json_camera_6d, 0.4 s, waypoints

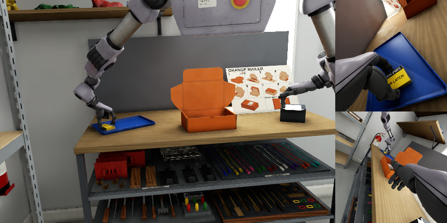R 551 -20 1213, -25 91 34, -89 -35 29, 0, tips 56 104 74, 23 78 125, 5 73 129, -13 74 121, -40 102 103. L -323 74 1444, 4 97 23, -75 19 -63, 47, tips 14 -15 124, 23 -76 125, 5 -77 125, -11 -40 60, -27 -38 55. Base. Camera 1214, -4 -97 -23
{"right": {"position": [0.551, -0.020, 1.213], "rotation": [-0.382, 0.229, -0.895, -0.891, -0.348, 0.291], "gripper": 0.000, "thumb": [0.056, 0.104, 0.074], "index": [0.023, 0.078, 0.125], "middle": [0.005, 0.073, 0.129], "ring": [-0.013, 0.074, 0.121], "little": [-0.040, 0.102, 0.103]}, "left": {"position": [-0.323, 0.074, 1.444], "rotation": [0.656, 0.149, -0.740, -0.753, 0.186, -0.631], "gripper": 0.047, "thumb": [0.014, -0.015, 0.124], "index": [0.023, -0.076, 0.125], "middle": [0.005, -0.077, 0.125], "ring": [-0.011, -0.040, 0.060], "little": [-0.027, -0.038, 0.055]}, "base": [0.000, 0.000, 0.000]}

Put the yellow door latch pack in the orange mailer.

{"right": {"position": [0.551, -0.020, 1.213], "rotation": [-0.382, 0.229, -0.895, -0.891, -0.348, 0.291], "gripper": 0.000, "thumb": [0.055, 0.105, 0.074], "index": [0.023, 0.078, 0.125], "middle": [0.005, 0.073, 0.129], "ring": [-0.013, 0.074, 0.121], "little": [-0.040, 0.103, 0.102]}, "left": {"position": [-0.318, 0.034, 1.431], "rotation": [0.650, 0.151, -0.744, -0.758, 0.185, -0.625], "gripper": 0.032, "thumb": [0.015, -0.028, 0.122], "index": [0.022, -0.069, 0.124], "middle": [0.005, -0.069, 0.123], "ring": [-0.011, -0.041, 0.058], "little": [-0.027, -0.038, 0.053]}, "base": [0.000, 0.000, 0.000]}
